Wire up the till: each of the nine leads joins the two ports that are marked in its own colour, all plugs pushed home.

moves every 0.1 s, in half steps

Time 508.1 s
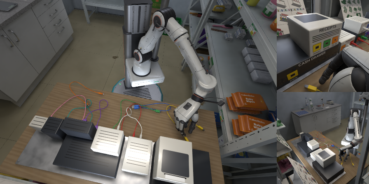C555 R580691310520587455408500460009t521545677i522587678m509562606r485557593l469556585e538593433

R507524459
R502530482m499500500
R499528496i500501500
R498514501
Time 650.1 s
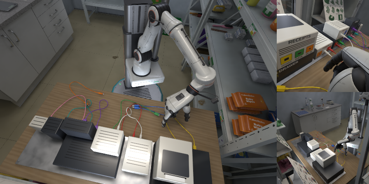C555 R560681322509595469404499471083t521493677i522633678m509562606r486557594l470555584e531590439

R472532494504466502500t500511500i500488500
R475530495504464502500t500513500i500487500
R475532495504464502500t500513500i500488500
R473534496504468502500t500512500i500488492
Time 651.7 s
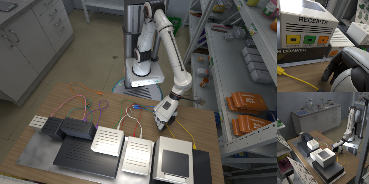C555 R552695321517597480423500436009t524544655i525586657m509562605r486557594l470555584e525588443

Rt501504497i501492496m500500496r500500497l501501497
Rt500502500i499500500m499500500r501500500l501500500
Rt500505499i500498499m499500500r500500499l501500500
Rt499502502i499504502m500500503r500500502l500499502
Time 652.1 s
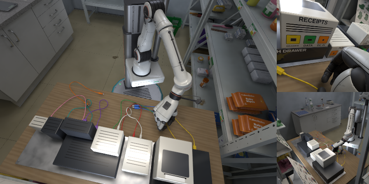C555 R552695321516597480423500436004t525547654i526583656m509562604r486557593l470556584e525588443

R503500493t500500501l500500501
R509504484
R515510473
R520514465
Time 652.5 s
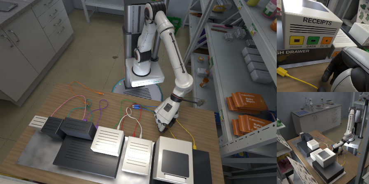C555 R553695319516597480423500436004t524548655i525585657m509562606r486557594l470555585e527589440

R518524466
R512534478
R505534489
R501528497
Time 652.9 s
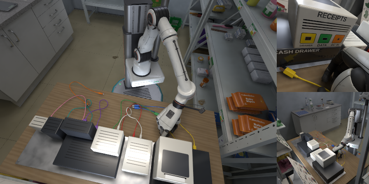C555 R557702312516597481423500436005t524548655i525585657m509562606r486557594l470555585e531592432

R499518503
hold
hold
Rt499503501i500497501
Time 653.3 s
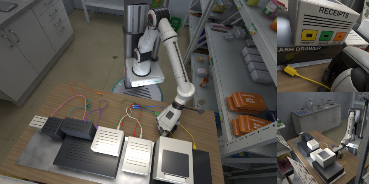C555 R557704312517597480423500436004t525548654i525585656m509562606r486557594l470555585e531592432

Rt500504501i501496501
R497506502500500500500i501496501
Rt500503500i501495500
Ri500495500
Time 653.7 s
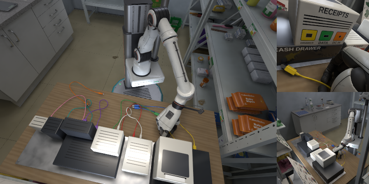C555 R557704312517597480423500436000t525553654i527579656m509562606r486557594l470555585e531592432

Rt499502501
Rt499502501i500496501
Rt499503501i500496501
Rt499503501i500496500
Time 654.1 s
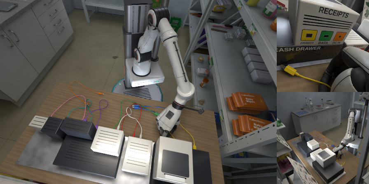C555 R557704312517597480423500436000t525554654i526575657m509562606r486557594l470555585e531592432

Rt500504500i501495499
Rt499500500i500499499
Rt500503499i501496498m500500498r500500498l500500498
Rt500505498i501494497m500499495r500500496l501500496
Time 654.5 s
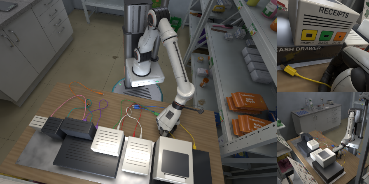C555 R557704312517597480423500436000t525555654i527574656m509562604r486557593l470556584e531592432

Rt500506498i501493497r500500496l501501496
Rm500500495r500500496l501501496
Rt500506498m500500495r500500496l501501496
Rr500500496
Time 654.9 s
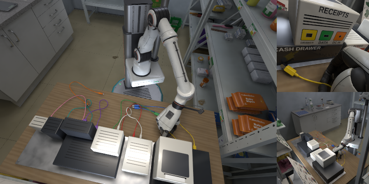C555 R557704312517597480423500436000t525555654i527574656m509561598r486557587l470557578e531592432

Rm500500496r500501496l500501497
Rm500500496r500501496l500501497
R498504504m500500496r500501496l500501497
R498498508500502500500m500500496r499501496l500501497
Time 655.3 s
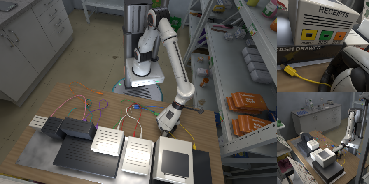C555 R557704312517597480423500436000t525555654i527574656m510561593r486558582l470558574e531592432

R498494516500506500500m500501497r499501497
R499494524500508500500r499502498l500501498
R500496529500508500500t500505498i501495497m500502498
R501498533500508500500t500503499i501497498r500502499
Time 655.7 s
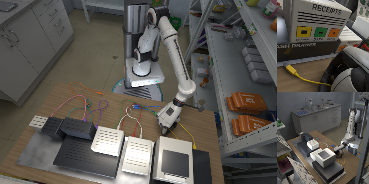C555 R557704317515597479419500441000t525555654i527574657m510563590r486560580l469559572e531591434

R501498533500510500500i501497499m500501501r500501501l501500501
R499500534500510500500m500500503r500500502l501499502
R499502532500508500500l501499503
R498500523502506499500m500499502r500500502
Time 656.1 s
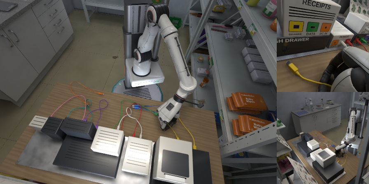C555 R557704324514596477416500446000t525554654i527574657m510563592r486560582l469558574e530590438

R499500517503504501500
Rm500500501
R499500503
hold
hold
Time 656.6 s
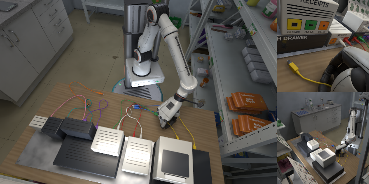C555 R557704325513597478415500447000t525554654i527574657m510563593r486560583l469558575e530590438

Rt500503499i500497498m500500501l501500501
Rt499499499i499502499m499500503r500499503l501499502
Rt499492501i498511500m499499507l501498505
Rt500489501i498515500m499501507r500496506l500500505
Rt500489501i498513500m500502505r500497506l500500505
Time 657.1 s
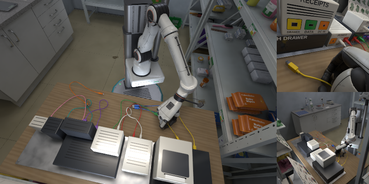C555 R557704325513597478415500447003t524549654i525584657m509563600r486558587l470557580e530590438

Rt500491501i499507500m500500503l500500502
Rt500494501m500500502r500500503l500499502
Rt500495501m500499502r500501502l500499502
Rm500499502r500501502
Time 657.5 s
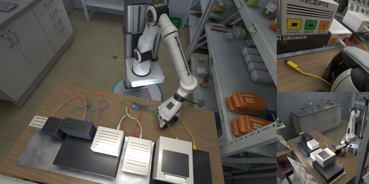C555 R557704325514597478415500447014t525541654i525590656m509563603r486556592l469556583e530590438

hold
Rt499500500m500499502l501499501
R498500501
Rt499501501
hold
Rt500503500i500498500m500500499l500500499
R498494501497500499500t501505498i501495498m500500496r500501497l500501497
R502472499492498496500t501507497i501493497m500499495r500500496l501501496
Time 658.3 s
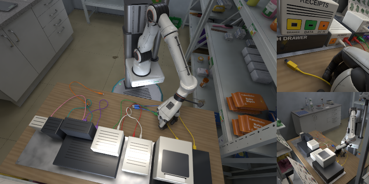C555 R557703325514597478415500447011t524543654i525589656m509561604r486557593l470556584e530590439

R507454496487494492500t500500501i500502500m500500502r500500501l500500501
R507464496m500500503
Rt499497502
R499500498499500498500m500501501
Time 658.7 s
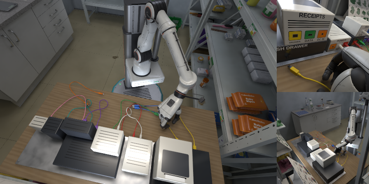C555 R559697324518595473416500445011t525543655i525590656m509561605r486557594l469555584e527589443

hold
R498498501
Rt500498500i499501501
R512484492493510497500t500493499i499506500
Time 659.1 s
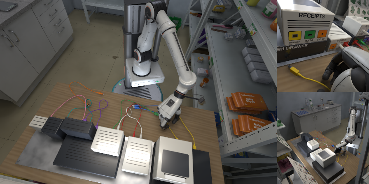C555 R559697324518594472416500445013t524543655i525591656m509562605r486557594l469556584e527588443

R527466482484520491500t499488502i498511502
R536458478481526489500t499490502
R536458478481526489500
R525472483486518493500
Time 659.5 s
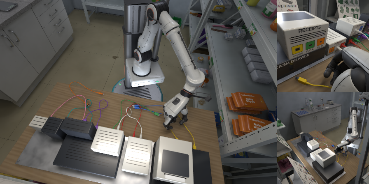C555 R566689319519589457408500460029t523531657i523602658m509562605r486557594l469556584e530589441

R509488492
hold
hold
hold
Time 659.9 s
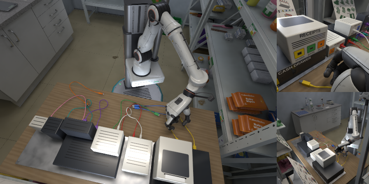C555 R567688318518587454407500463030t523531657i523602658m509562605r486557594l469556584e531590440

Rt500498503i499504505
Rt501488513i498516515
Rt500471519i498533518
Rt499461514i500536511
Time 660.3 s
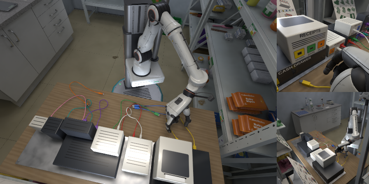C555 R567688318518587454407500463065t523509674i520630677m509562605r486557594l469556584e531590440

Rt499469505i501522503
Rt499485500i501512499
Rt499493499
hold
hold
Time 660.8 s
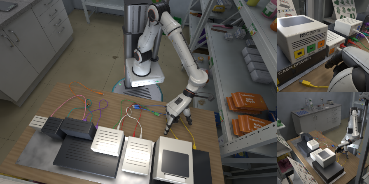C555 R567688318518587455407500463100t522484675i521648676m509562605r486557594l469556584e531590440

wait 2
Rt500508502i500490502
R497500499t500514502i500484502
R496502498t500515501i500484501
R495502496t500511500i500489500
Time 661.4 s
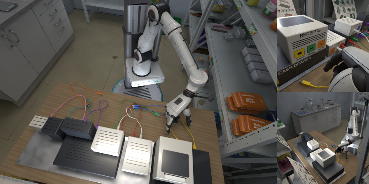C555 R567688317518587455407500463078t522498677i521632678m509562605r486557594l469556584e531590440

R493502497t500509499i500489500
R494502499t500511500i500488500
R494502499t500511500i500489500
Rt500511500i500489500
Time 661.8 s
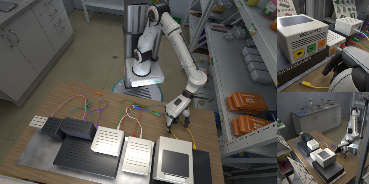C555 R566689316518587455407500463058t522510677i521618678m509562605r486557594l469556584e531590439

R497500499t500510500i500488500
Rt500510500i500488500
Rt500510500i500488500
Rt500510500i500488500
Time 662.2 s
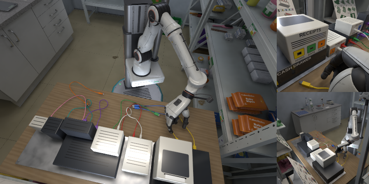C555 R566689316518587455407500463041t522522677i522605678m509562605r486557594l469556584e532590439

Rt500510500i500487500
Rt499511500i500489500
Rt500511500i500494500
Rt500512500i500497500
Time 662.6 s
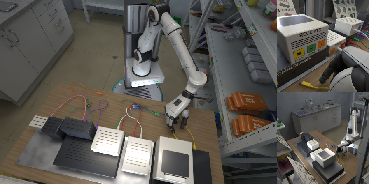C555 R566689316518587455407500463018t521536677i522590678m509562605r486557594l469556584e532590439

Rt500502499i500495499
Rt500504498i501492498m500500497r500501497l501500498
Rt500503500i500500499m499500500r499500500l501500500
Rt500504500i500499500r499500500
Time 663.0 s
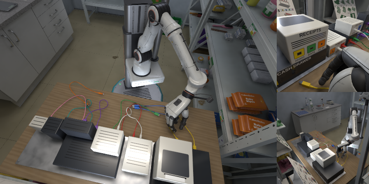C555 R566689316518587455407500463009t522543676i523584677m509562604r486557592l470556583e532590439

Rt500506499i500496499m500500497r500500497l500501498
Rt499501500i499503501m500500501r500500501l500500501
R501500490
R502502470t500498501
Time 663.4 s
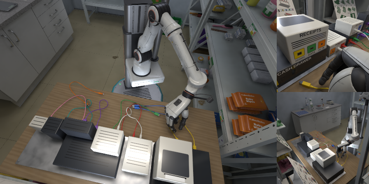C555 R566689316518587454407500463006t521546676i522585677m509562604r486557592l470556584e532590439

R504508452
R505516443498500501500
R504526456
R500534478
